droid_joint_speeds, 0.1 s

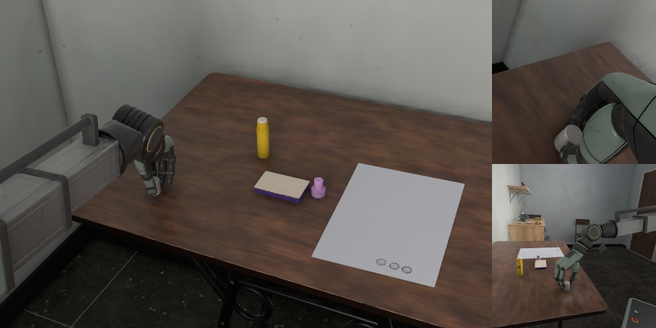R joints -49 80 114 126 16 -43 -24, 497 594 23, 1 5 -100, 42 91 5, 17, tips 15 31 124, 22 64 126, 4 61 125, -12 57 122. Torso joints 558. Camera 327 -536 850, 25 78 -58, 94 -33 -4

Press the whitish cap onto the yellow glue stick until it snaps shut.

[0.01, 0.14, -0.003, -0.003, -0.03, -0.14, 0.04, 0.98, 0.000, 0.000, 0.000, 0.000, 0.000, 0.000, 0.000, 0.000, 0.000, 0.000, 0.000, 0.000, 0.000]
